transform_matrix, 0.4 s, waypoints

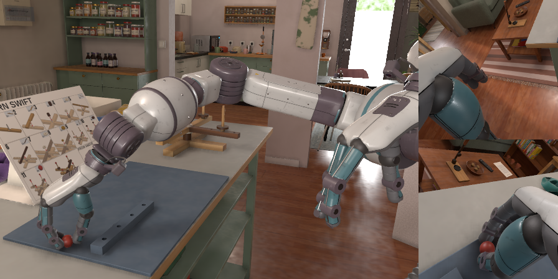R 964 -299 880, 0 0 -100, 97 -23 0, 14, tips 22 42 153, 34 77 154, 9 76 154. L 585 138 1089, 0 0 -100, -100 0 0, 119, tips 21 14 152, 30 -130 154, 6 -130 154. Base. Camera 1025 494 1331, -43 -86 -28, -90 44 3
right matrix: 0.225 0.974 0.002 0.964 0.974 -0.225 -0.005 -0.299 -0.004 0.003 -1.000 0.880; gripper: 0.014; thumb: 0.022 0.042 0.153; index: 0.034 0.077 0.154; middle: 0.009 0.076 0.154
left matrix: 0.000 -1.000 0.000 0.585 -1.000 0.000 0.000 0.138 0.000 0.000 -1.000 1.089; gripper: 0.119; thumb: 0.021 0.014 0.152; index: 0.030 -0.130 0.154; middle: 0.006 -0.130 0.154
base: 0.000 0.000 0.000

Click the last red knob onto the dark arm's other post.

right matrix: 0.230 0.973 0.002 0.942 0.973 -0.230 -0.005 -0.316 -0.005 0.003 -1.000 0.910; gripper: 0.001; thumb: 0.026 0.077 0.138; index: 0.031 0.058 0.147; middle: 0.007 0.058 0.146
left matrix: 0.000 -1.000 -0.001 0.585 -1.000 0.000 0.000 0.138 0.000 0.001 -1.000 1.089
